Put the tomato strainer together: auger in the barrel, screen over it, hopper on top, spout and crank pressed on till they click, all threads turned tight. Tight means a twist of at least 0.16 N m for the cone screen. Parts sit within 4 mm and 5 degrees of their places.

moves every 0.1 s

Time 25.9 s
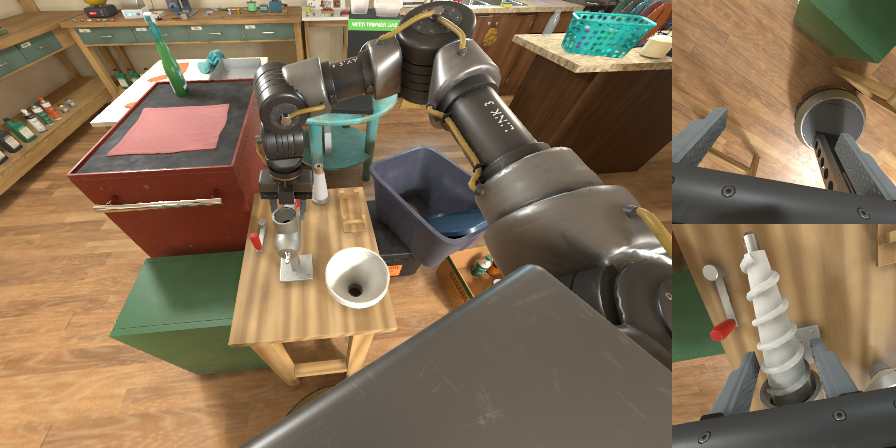C550 R471616354492600499599508509053e535529356 L359567249500600500588500548110e374486188 E472550

hold
R500499500
R500490500
R501478501
R506470508504498502500
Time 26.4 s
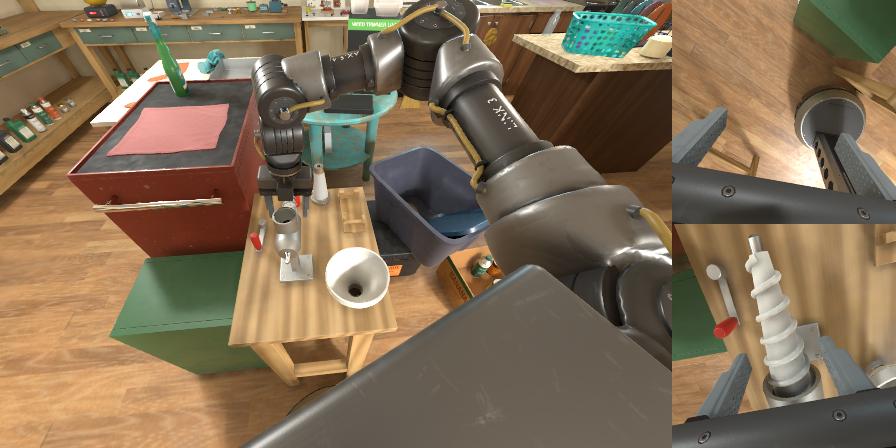C550 R471612354492600499599508509069e535527355 L359567249500600500588500548110e374486188 E472550

R513469517510495505500
R525477534519490510500
R534486548527486514500
R540493557533483516500e582509503
R539496557535481518500
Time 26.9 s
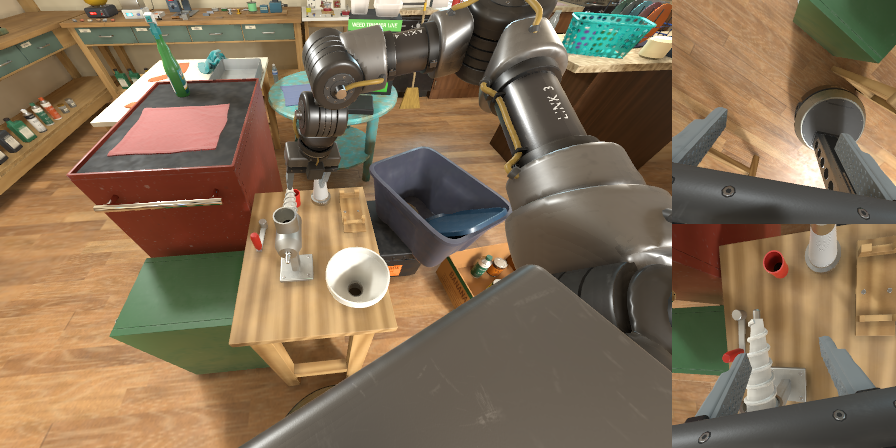C549 R481603369476594524595517527069e560523356 L359567249500600500588500548110e374486188 E472550

R532502550534482518500
R526508543532483517500
R518514536531484516500
R512519531529485515500
R509523527528486514500
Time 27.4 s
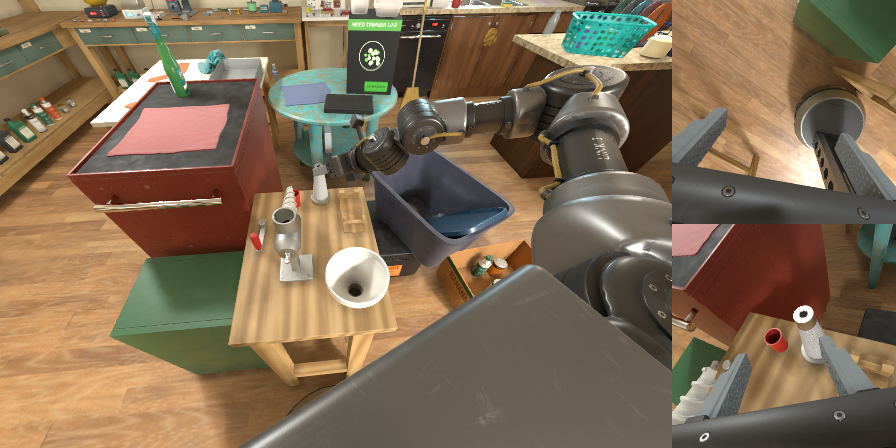C549 R493607392439556556574515566069e598549350 L358567249500600500588500548110e374486188 E472550

R507525525528487514500
R506525522528487515500
R505518514521491511500
hold
hold
